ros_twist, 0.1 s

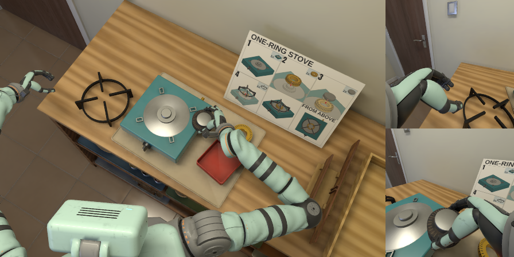R 434 -360 142, 38 52 -76, 81 -59 0, 72, tips 12 -4 105, 19 80 106, 3 82 105. L 705 106 197, -5 -70 -71, -100 7 0, 36, tips 13 -15 105, 18 -63 106, 3 -64 105. Base. Camera -35 -167 1340, 35 -11 -93, -31 -95 0

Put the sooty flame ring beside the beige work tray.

right_twist: {linear: {x: -0.142, y: -0.181, z: -0.043}, angular: {x: -0.01, y: 0.00, z: -0.33}}
right_gripper: {position: 0.058}
right_thumb: {thumb_x: 0.000, thumb_y: 0.000, thumb_z: 0.000}
right_index: {index_x: 0.000, index_y: 0.000, index_z: 0.000}
right_middle: {middle_x: 0.000, middle_y: 0.000, middle_z: 0.000}
left_twist: {linear: {x: 0.000, y: 0.000, z: 0.000}, angular: {x: 0.00, y: 0.00, z: 0.00}}
left_gripper: {position: 0.036}
left_thumb: {thumb_x: 0.000, thumb_y: 0.000, thumb_z: 0.000}
left_index: {index_x: 0.000, index_y: 0.000, index_z: 0.000}
left_middle: {middle_x: 0.000, middle_y: 0.000, middle_z: 0.000}
cmd_vel: {linear: {x: 0.000, y: 0.000}, angular: {z: 0.00}}
